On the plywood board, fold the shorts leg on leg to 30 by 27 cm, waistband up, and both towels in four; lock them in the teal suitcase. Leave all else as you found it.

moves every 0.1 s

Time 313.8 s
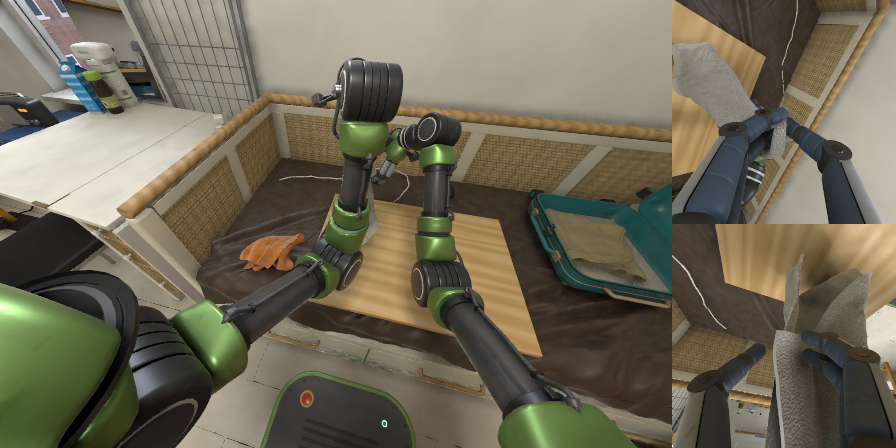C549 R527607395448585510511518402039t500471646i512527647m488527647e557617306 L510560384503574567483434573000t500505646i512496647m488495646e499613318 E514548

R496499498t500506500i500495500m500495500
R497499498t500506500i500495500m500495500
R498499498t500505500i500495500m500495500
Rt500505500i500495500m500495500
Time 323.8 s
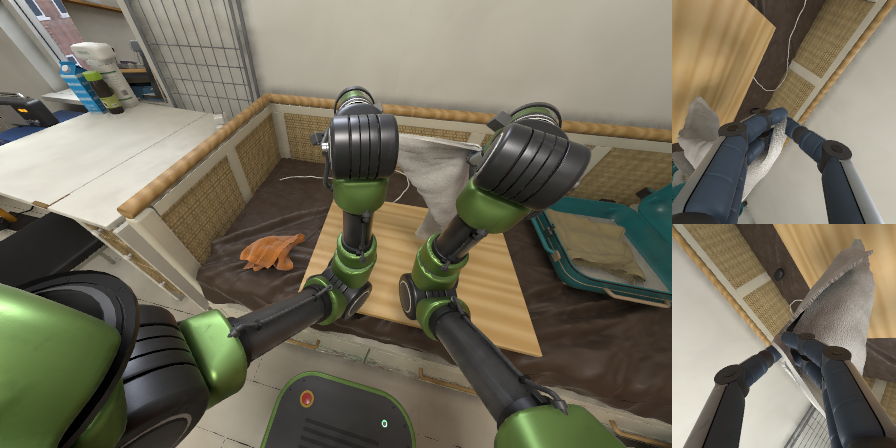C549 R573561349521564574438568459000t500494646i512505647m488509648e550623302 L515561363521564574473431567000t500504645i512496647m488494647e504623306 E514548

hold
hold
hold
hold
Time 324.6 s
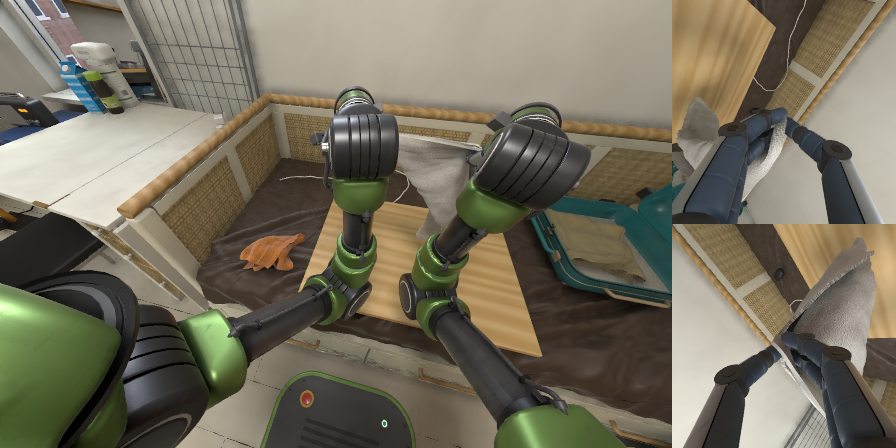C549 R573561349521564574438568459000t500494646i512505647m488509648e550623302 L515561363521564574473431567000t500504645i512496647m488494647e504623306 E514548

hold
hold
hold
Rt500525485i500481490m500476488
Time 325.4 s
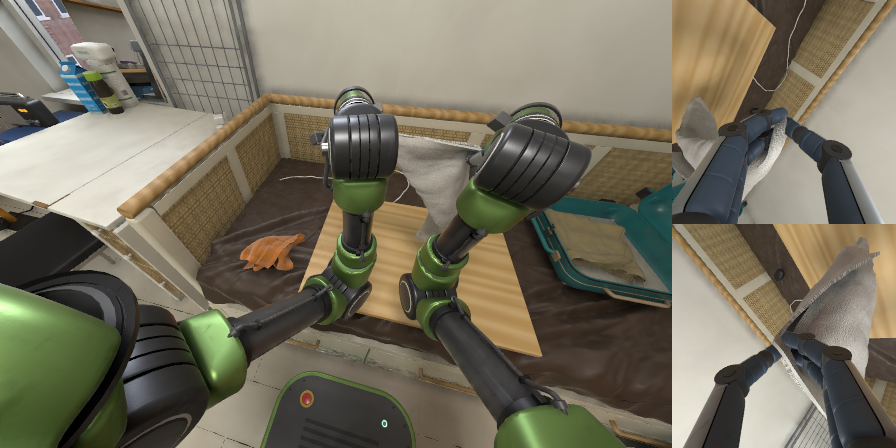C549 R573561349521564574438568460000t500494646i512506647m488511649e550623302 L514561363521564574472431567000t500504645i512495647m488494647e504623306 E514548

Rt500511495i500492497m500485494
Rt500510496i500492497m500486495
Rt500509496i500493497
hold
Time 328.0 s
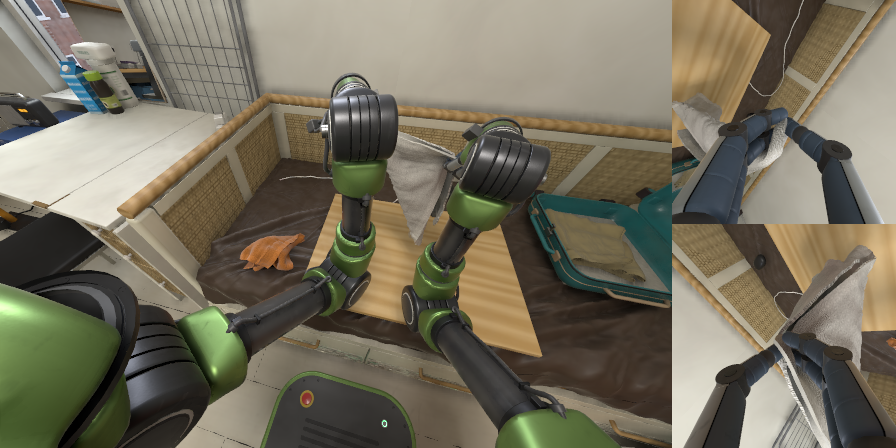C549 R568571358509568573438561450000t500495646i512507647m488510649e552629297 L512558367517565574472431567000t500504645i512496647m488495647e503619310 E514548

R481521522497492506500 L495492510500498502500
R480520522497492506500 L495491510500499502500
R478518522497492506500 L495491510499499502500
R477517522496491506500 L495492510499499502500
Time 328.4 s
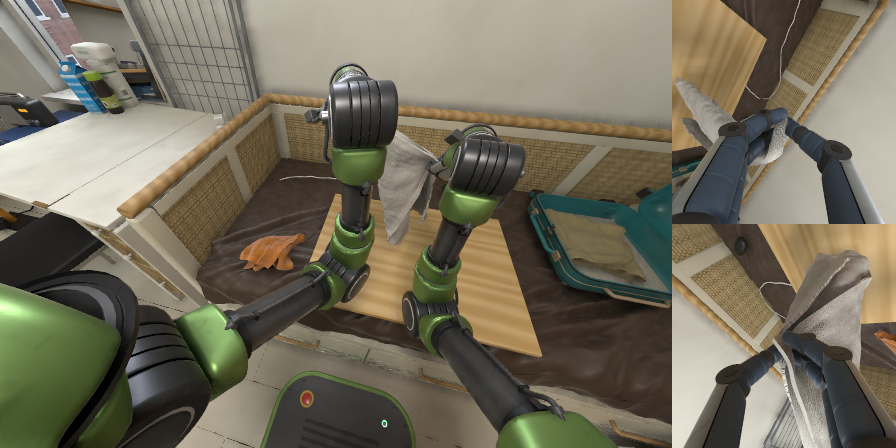C549 R561579366497571570439554442000t500495646i512507647m488509649e553632295 L510555371514566574473431567000t500504645i512496647m488495647e503616313 E514548

R476516522496491506500 L495492510500498502500
R476515522495490506500t500528481 L495492510500498502500
R475514521495490507500 L495491510500498502500
R475513521494490507500 L495491510499498502500
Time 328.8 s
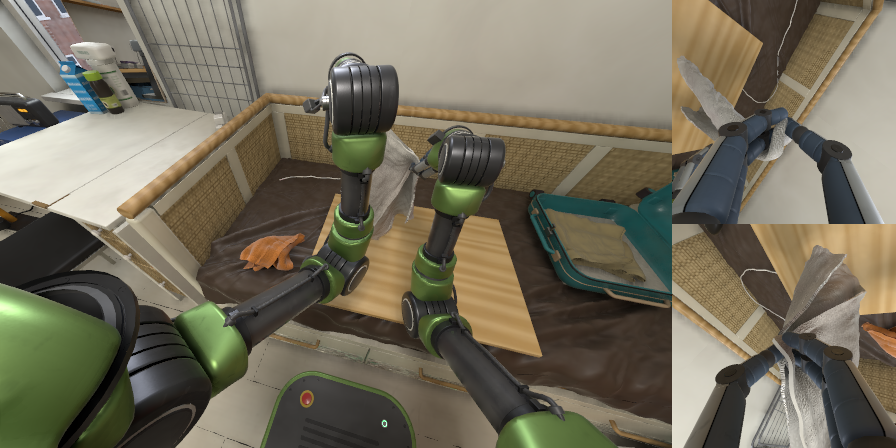C549 R553584373485575565442547433000t500495645i512506647m488509649e552631295 L509553375510567573473431567000t500504645i512496647m488495647e502613315 E514548

R475512520495490507500 L495491509
R474511520495490506500 L495492509499499502500
R474509519495490506500 L495492509500499502500
R474508518495491506500 L496492509500499502500
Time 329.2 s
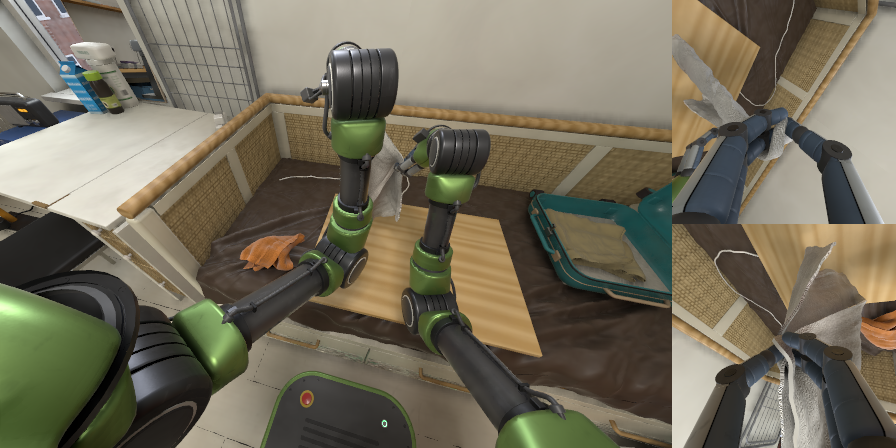C549 R544588380473577558447538424000t500496645i512507647m488509649e552630297 L507551378508568573474431567000t500504645i512496647m488495647e502610318 E514548

R475507517495491505500 L496493509500499502500
R476507516496492505500 L496493508500499502500
R477505515496492505500 L496494507
R478505514497493505500 L496494506500499501500
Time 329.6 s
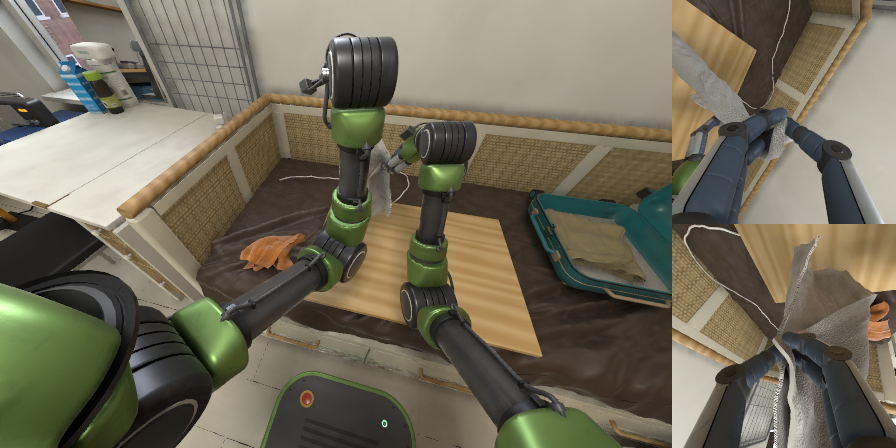C549 R537590385465578551452532418000t500496645i512507647m488509649e551627299 L506549381506568573475431567000t500504645i512496647m488495647e501608320 E514548

R480503512497494504500 L497494506499499501500
R482503510497495504500 L497495505499499501500
R488501507498496502500 L498496503500499501500
hold
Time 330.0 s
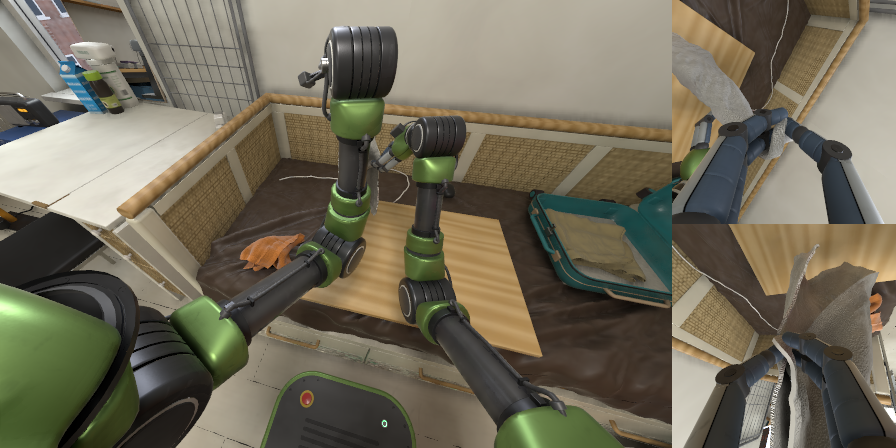C549 R530592389457578545456526414000t500496645i512507647m488509649e550625301 L505547383504569572475431568000t500504645i512496647m488495647e501606321 E514548

hold
hold
L500499499500500500500
hold
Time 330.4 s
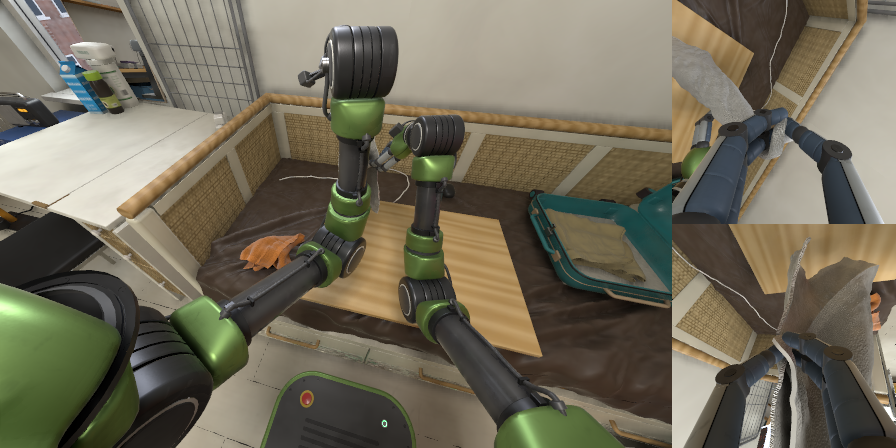C549 R530592389457578545457526413000t500496645i512507647m488509649e550624301 L505547383504569573475430567000t500504645i512496647m488495647e501606321 E514548

hold
hold
hold
hold
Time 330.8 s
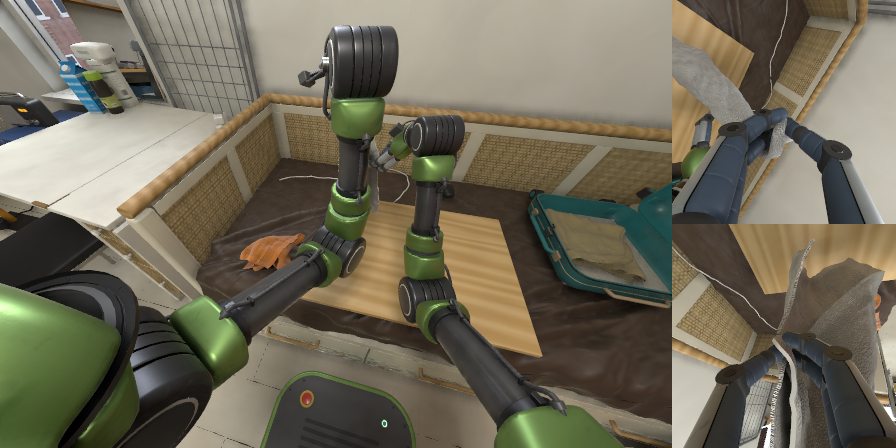C549 R530592389457578545457526413000t500496645i512507647m488509649e550624301 L505547383504569572475431567000t500504645i512496647m488495647e501606321 E514548

hold
hold
hold
hold
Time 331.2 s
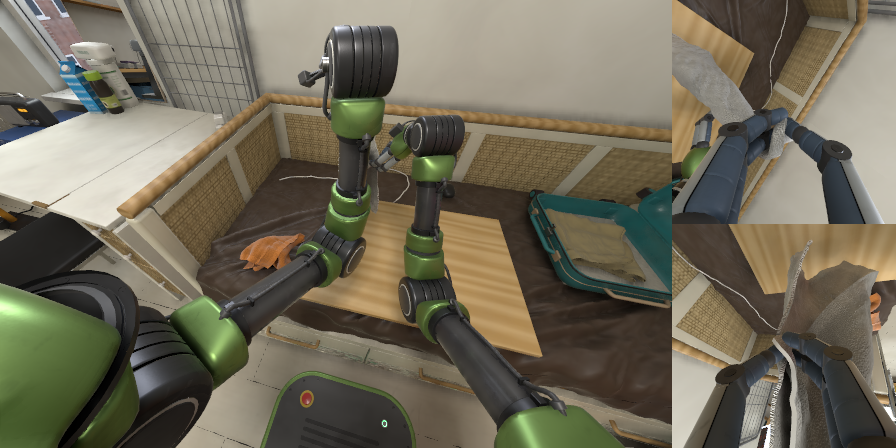C549 R530592389457578545457526413000t500496645i512507647m488509649e550624301 L505547383504569572475431567000t500504645i512496647m488495647e501606321 E514548

hold
hold
Rt500519487i500483491m500479488
Rt500498496i500502497m500498495
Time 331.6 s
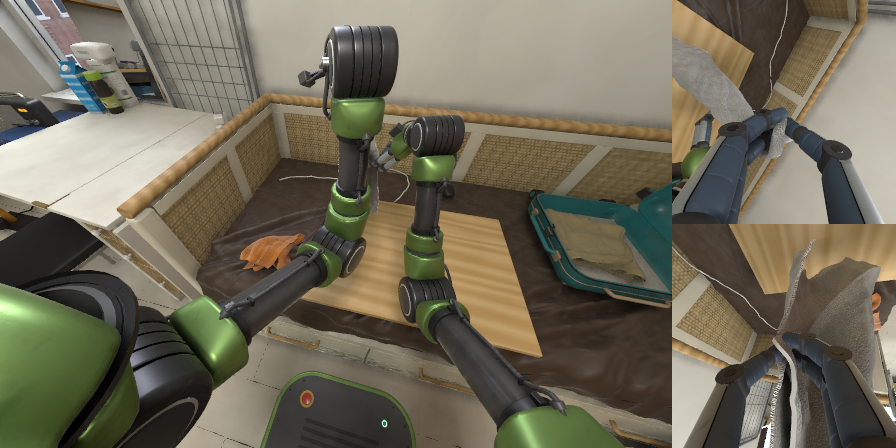C549 R530592389457578545457526413000t500496645i512506647m488509649e550624301 L505547383504569572475431567000t500504645i512496647m488495647e501606321 E514548

Rt500482500i500515500m500515498
Rt500476502i500523501m500519499
Rt500474502i500523501m500521500
Rt500487501i500512500m500510500
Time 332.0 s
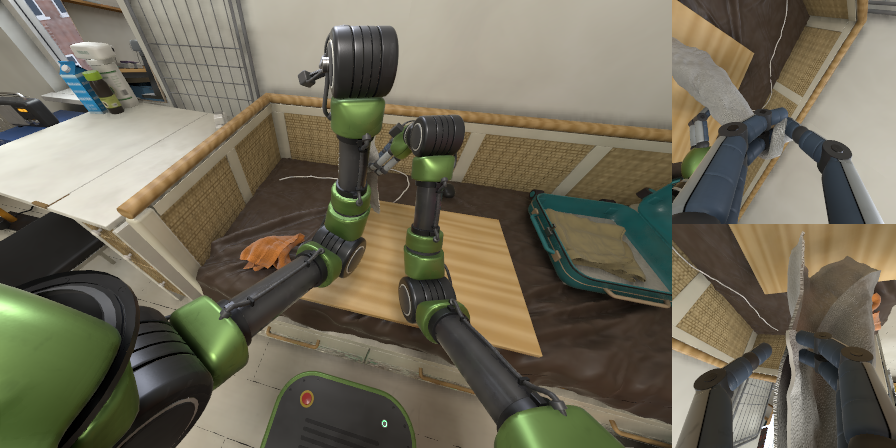C549 R530592389457578545457526413034t500474645i512524647m488525647e550624301 L505547383504569572475431567000t500504645i512496647m488495647e501606321 E514548

Rt500497500i500504500m500503500
Ri500499500
hold
R501499499
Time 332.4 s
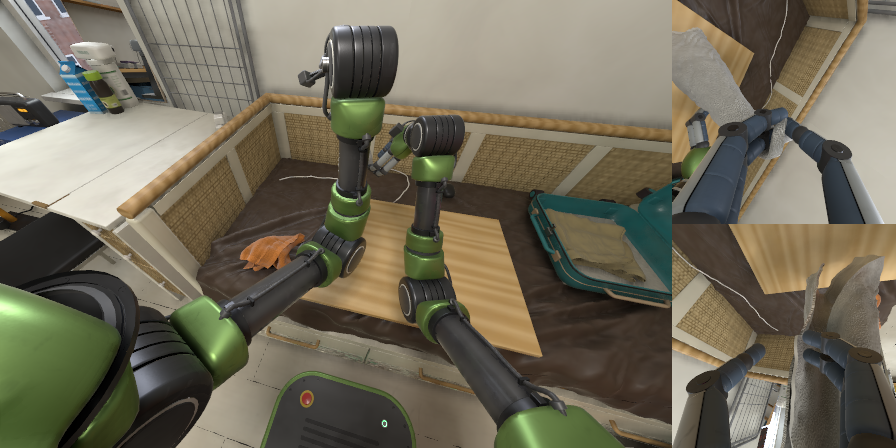C549 R530592389457578545457526413040t500471645i512528646m488528647e550624301 L505547383504569572475431567000t500504645i512496647m488495647e501606321 E514548

R502499499
R503499499
R504499499
R505499498
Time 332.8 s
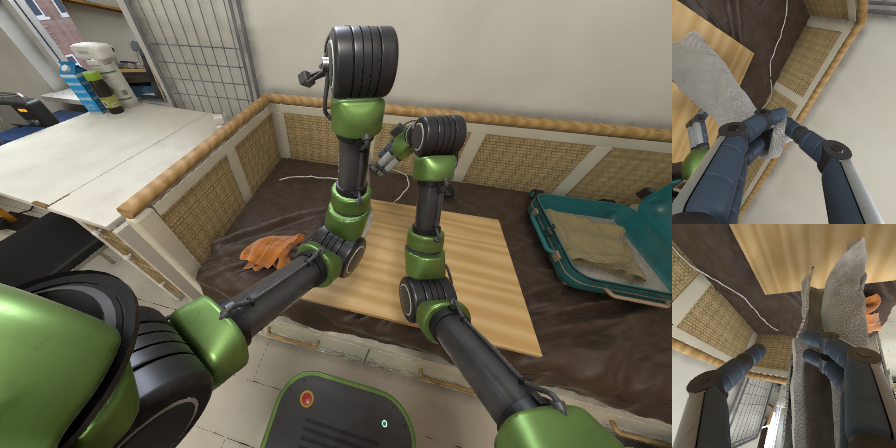C549 R531592389457578545457526413040t500471645i512528646m488528647e551624301 L505547383504569572475431567000t500504645i512496647m488495647e501606321 E514548

R507500498500500501500
R509500498
R514502497500501502500
R520505496499501502500
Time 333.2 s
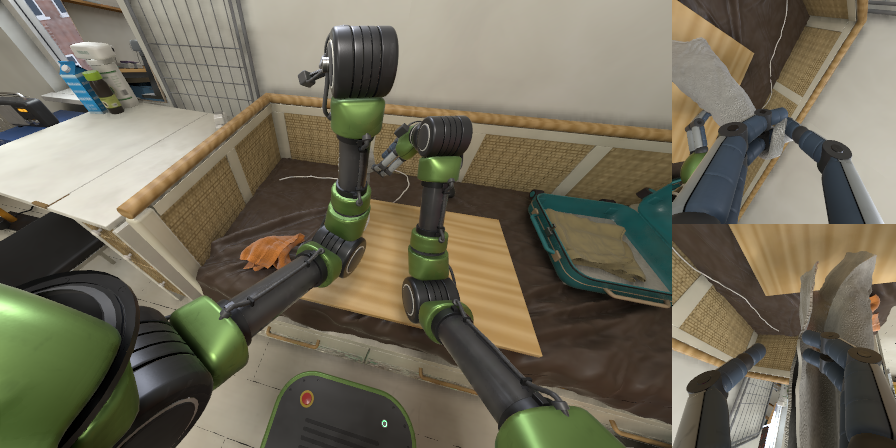C549 R533592389456578545457525413040t500471645i512528646m488528647e553625301 L505547383504569572475431567000t500504645i512496647m488495647e501606321 E514548

R526509494499502503500
R530512494499502503500
R529514493499502504500
R526516493499502504500
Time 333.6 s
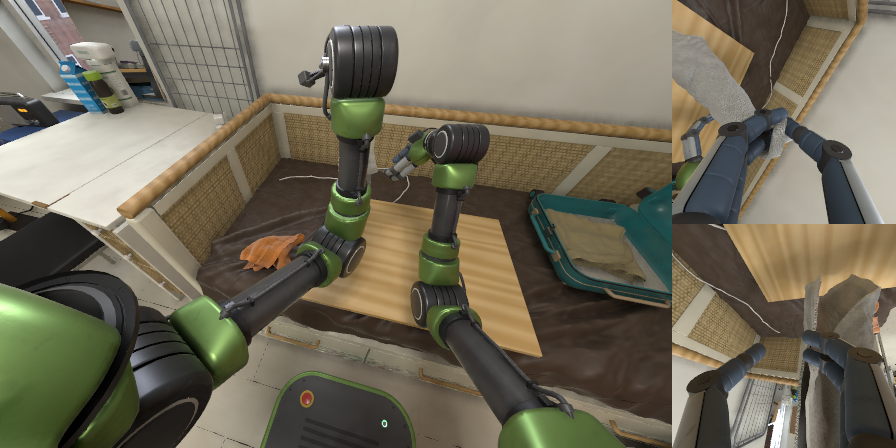C549 R542596387454577545454523414040t500471645i512528646m488528647e558628298 L505547383504569572475431567000t500504645i512496647m488495647e501606321 E514548

R522519493498502504500
R520521493498503504500
R517525493498503503500
R516527492499503503500
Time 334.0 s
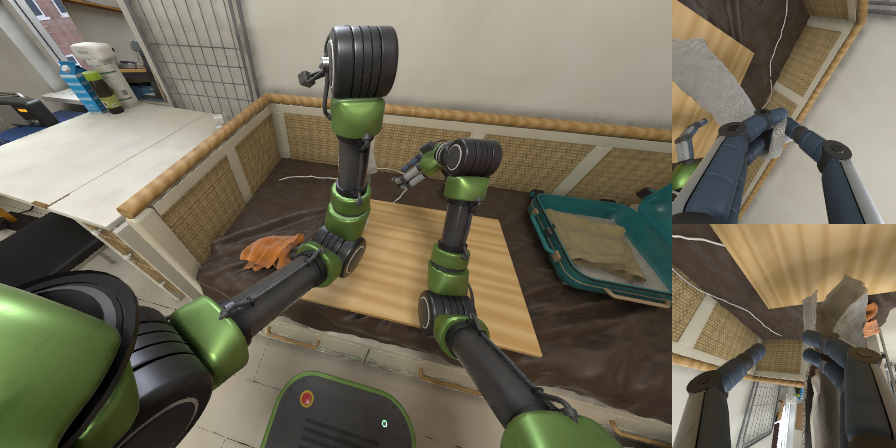C549 R549603386452576545451519415040t500471645i512528646m488528647e562633294 L505547383504569572475431567000t500504645i512496647m488495647e501606321 E514548

R514529492499503503500
R513530492499503503500
R511531492499503503500
R509531492499502503500
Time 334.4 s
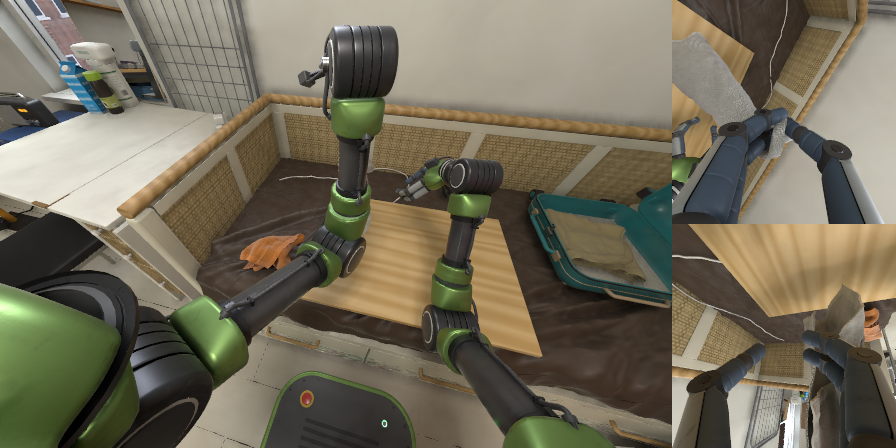C549 R553611384451575545448517416040t500471645i512528646m488528647e564639287 L505547383504569572475431567000t500504645i512496647m488495647e501606321 E514548

R507531492499502503500
R506530492499502503500
R505528493
R504525493499502502500
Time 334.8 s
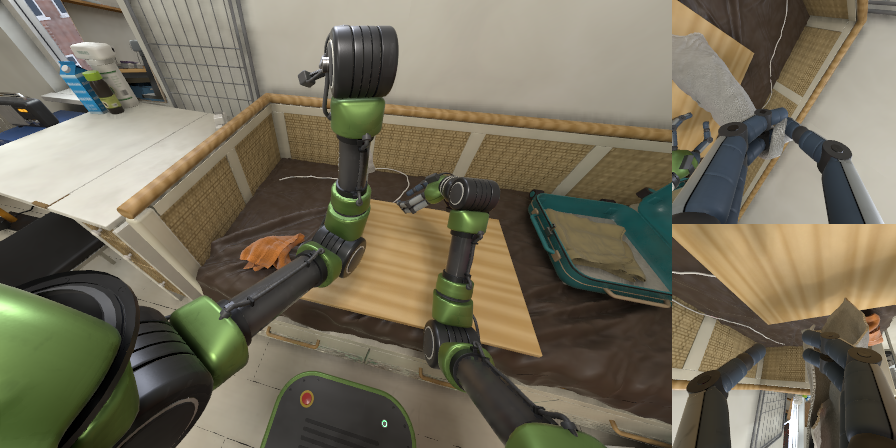C549 R556622381450573546445514418040t500471645i512528646m488528647e565644280 L505547383504569572475431567000t500504645i512496647m488495647e501606321 E514548

R502518495
R501510497
hold
hold
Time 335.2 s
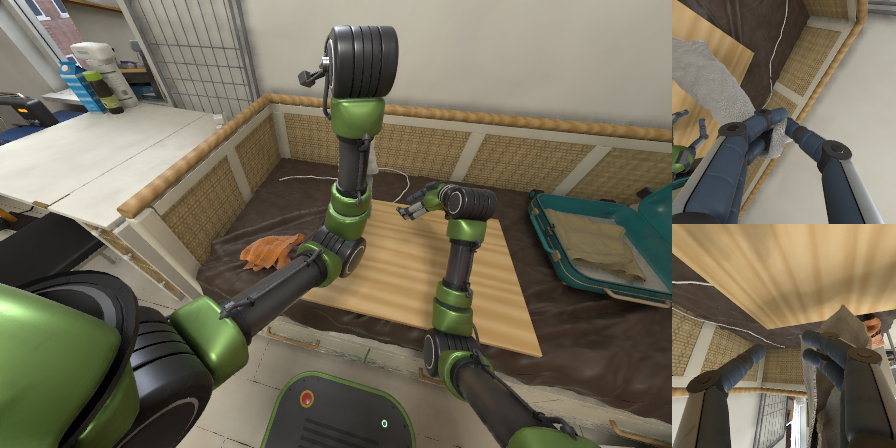C549 R556627380449573546444512418040t500471645i512528646m488528647e565646277 L505547383504569572475431567000t500504645i512496647m488495647e501606321 E514548

hold
hold
hold
hold
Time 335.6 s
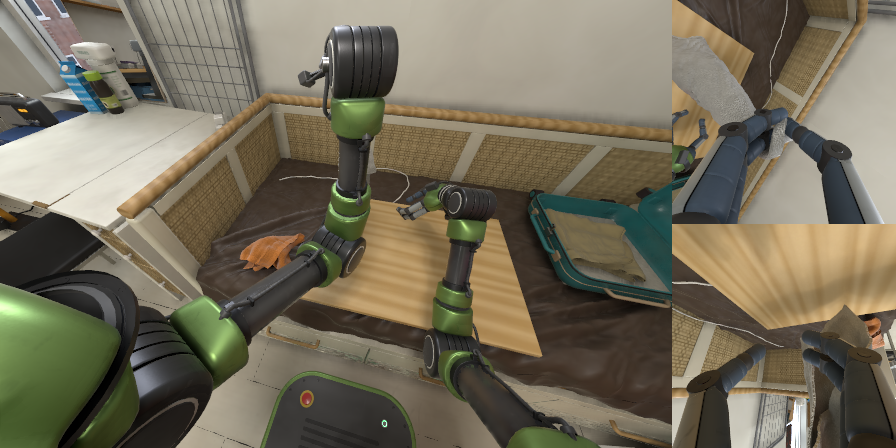C549 R557627380449573546444512418040t500471645i512528646m488528647e565646277 L505547383504569572475431567000t500504645i512496647m488495647e501606321 E514548

hold
hold
hold
hold
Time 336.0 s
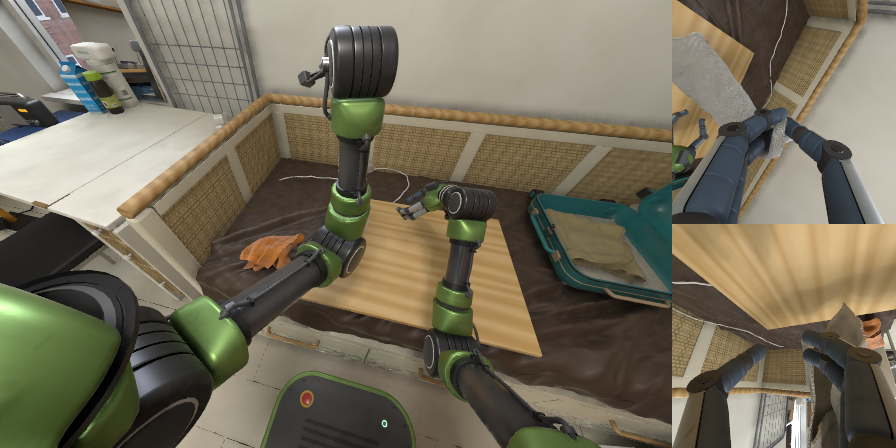C549 R557627380449573546444512418040t500471645i512528646m488528647e565646277 L505547383504569572475431567000t500504645i512496647m488495647e501606321 E514548

hold
hold
hold
hold
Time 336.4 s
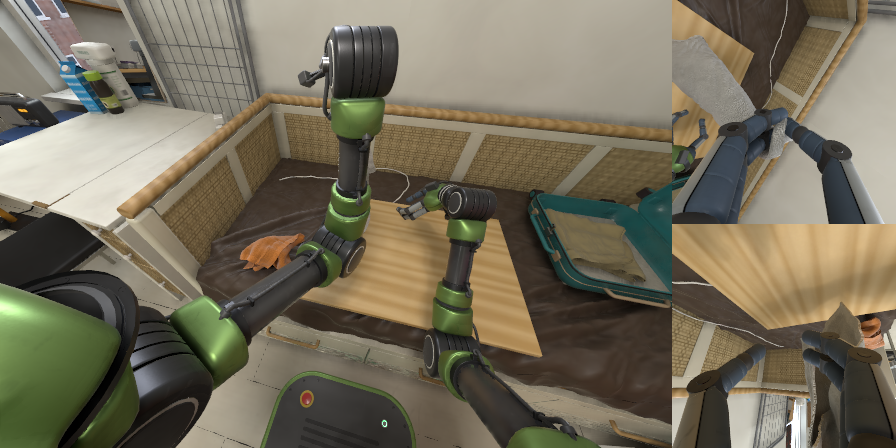C549 R557627380449573546444512418040t500471645i512528646m488528647e565646277 L505547383504569572475431567000t500504645i512496647m488495647e501606321 E514548

hold
hold
hold
hold
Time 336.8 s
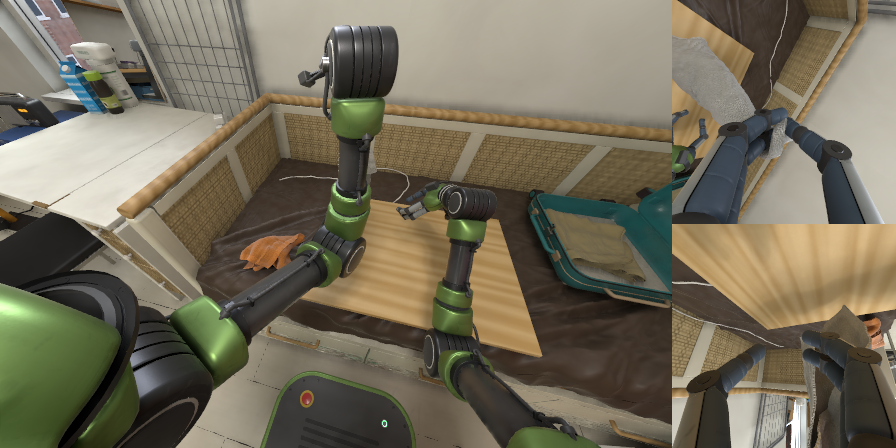C549 R557627380449573546444512418040t500471645i512528646m488528647e565646277 L505547383504569572475431567000t500504645i512496647m488495647e501606321 E514548

hold
hold
R498500499
R493501498
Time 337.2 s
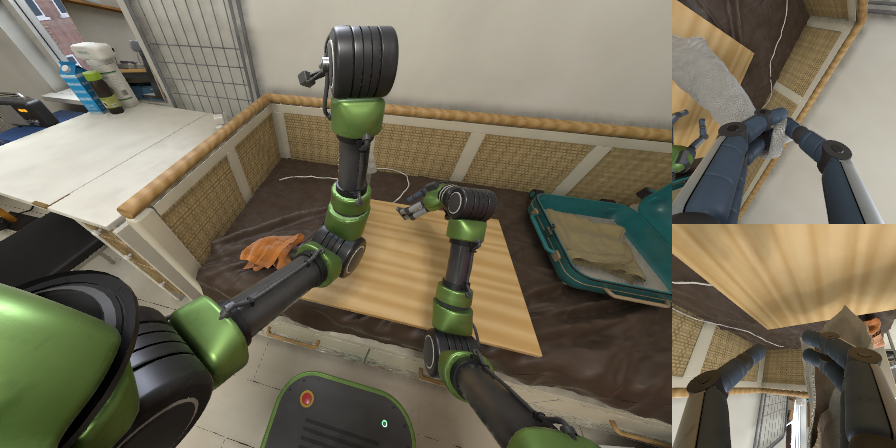C549 R556627380449573546444512418040t500471645i512528646m488528647e565646277 L505547383504569572475431567000t500504645i512496647m488495647e501606321 E514548

R486503498
R478505497
R473506497
R470507496
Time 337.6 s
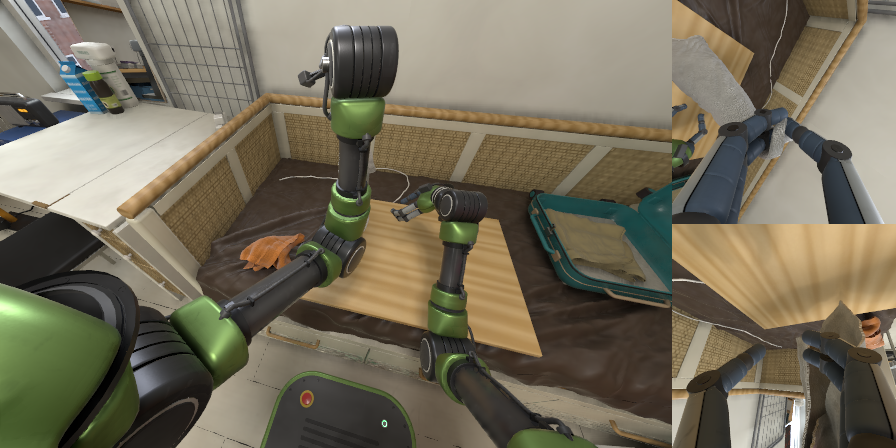C549 R552628380449573546444512418040t500471645i512528646m488528647e562648276 L505547383504569572475431567000t500504645i512496647m488495647e501606321 E514548

R469507496501499500500
R472507497
R476506497
R484503498
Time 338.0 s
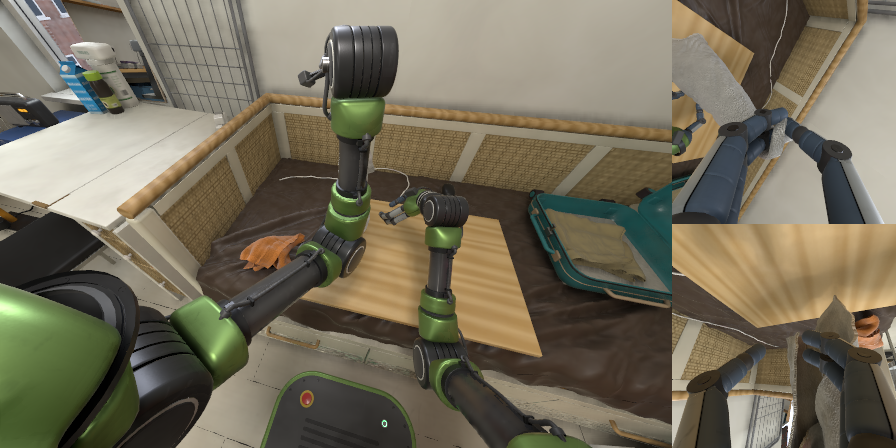C549 R542631379449573546445513418040t500471645i512528646m488528647e558649273 L505547383504569572475431567000t500504645i512496647m488495647e501606321 E514548

hold
hold
hold
hold
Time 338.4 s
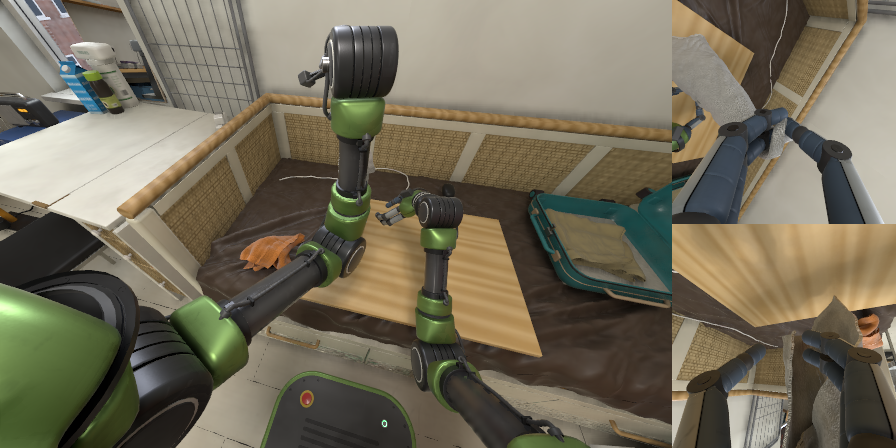C549 R540631378449573546445513418040t500471645i512528646m488528647e557649273 L505547383504569572475431567000t500504645i512496647m488495647e501606321 E514548

hold
hold
hold
hold
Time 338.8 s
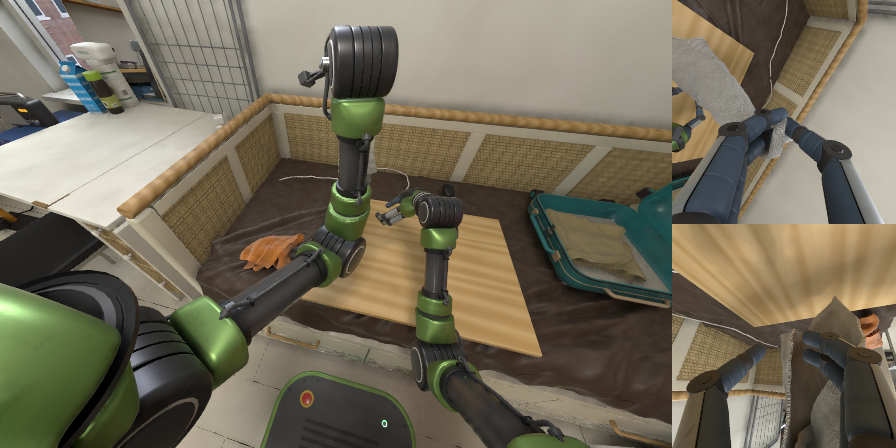C549 R540631378449573546445513418040t500471645i512528646m488528647e557649273 L505547383504569572475431567000t500504645i512496647m488495647e501606321 E514548

hold
hold
hold
hold
hold
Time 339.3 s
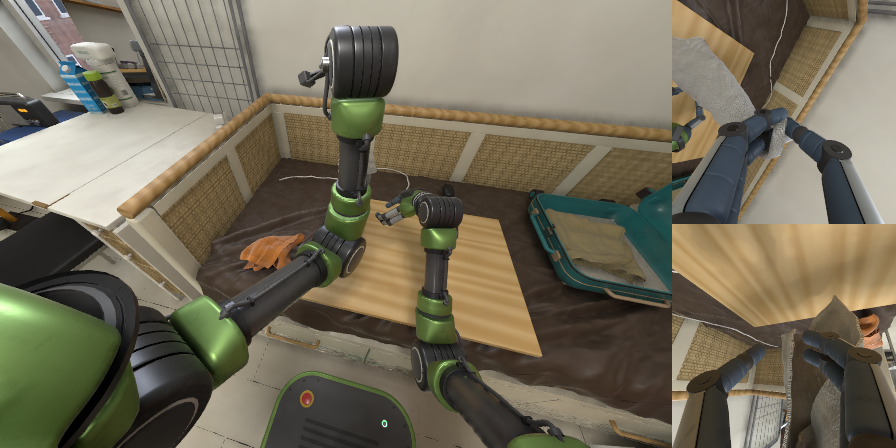C549 R540631378449573546445513418040t500471645i512528646m488528647e557649273 L505547383504569572475431567000t500504645i512496647m488495647e501606321 E514548

hold
hold
hold
hold
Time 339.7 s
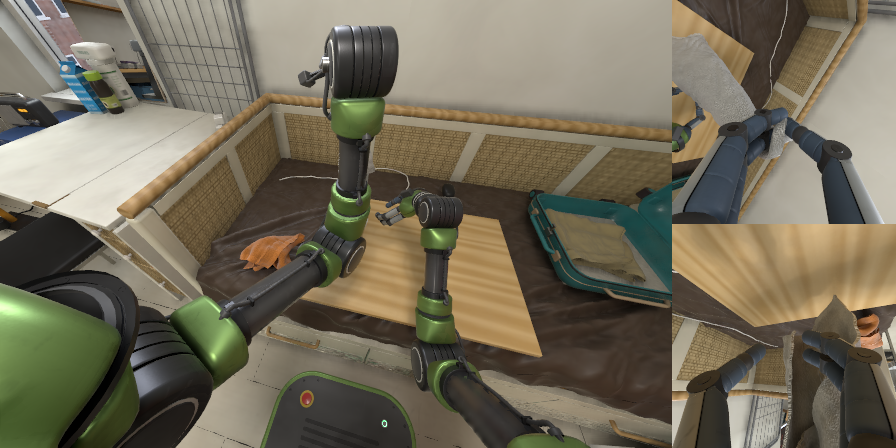C549 R540631378449573546445513418040t500471645i512528646m488528647e557649273 L505547383504569572475431567000t500504645i512496647m488495647e501606321 E514548

hold
hold
hold
hold
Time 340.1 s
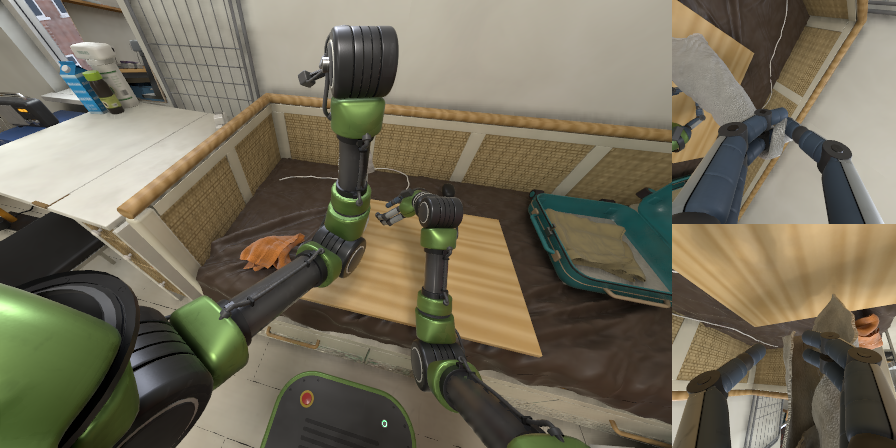C549 R540631378449573546445513418040t500471645i512528646m488528647e557649273 L505547383504569572475431567000t500504645i512496647m488495647e501606321 E514548

hold
hold
hold
hold
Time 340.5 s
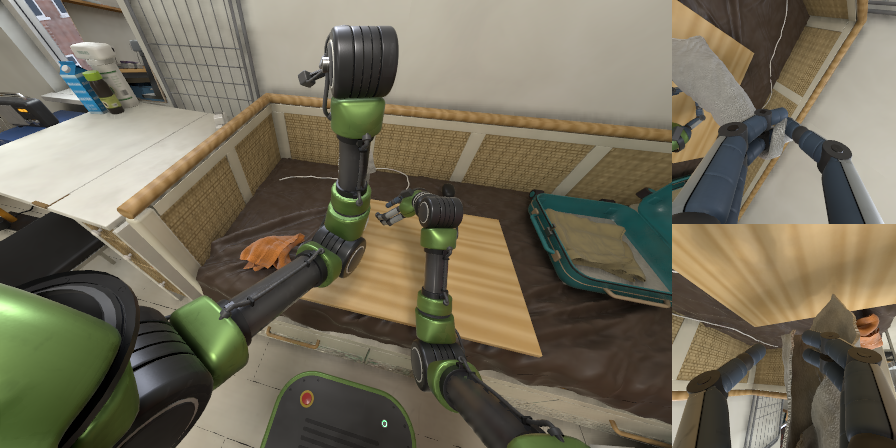C549 R540631378449573546445513418040t500471645i512528646m488528647e557649273 L505547383504569572475431567000t500504645i512496647m488495647e501606321 E514548

hold
hold
hold
hold
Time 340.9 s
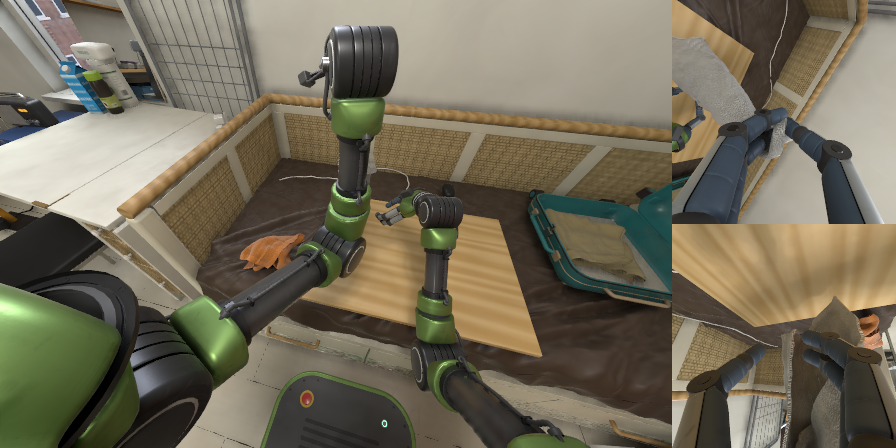C549 R540631378449573546445513418040t500471645i512528646m488528647e557649273 L505547383504569572475431567000t500504645i512496647m488495647e501606321 E514548

hold
hold
R496499499499503500500
R492499499499507500500
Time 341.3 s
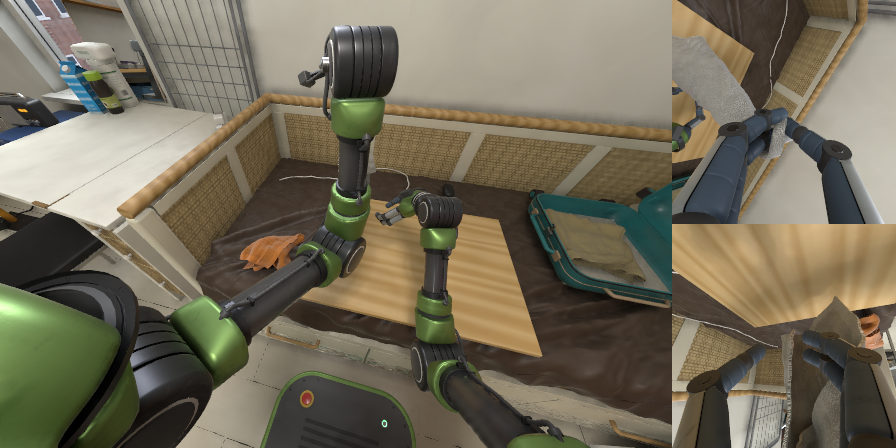C549 R540631378450573546443513418040t500471645i512528646m488528647e557649273 L505547383504569572475431567000t500504645i512496647m488495647e501606321 E514548

R487499499498510501500
R484499499498512501500
R483499499497513501500
R483498499497513502500
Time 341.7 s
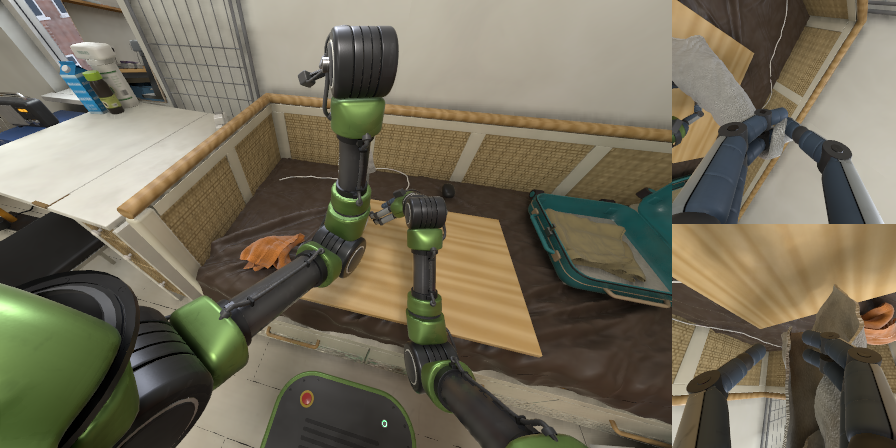C549 R535631378455574551433510426040t500471645i512528646m488528647e554649273 L505547383504569572475431567000t500504645i512496647m488495647e501606321 E514548

R484498499497513502500
R486498499498511501500
hold
R495499499500504500500
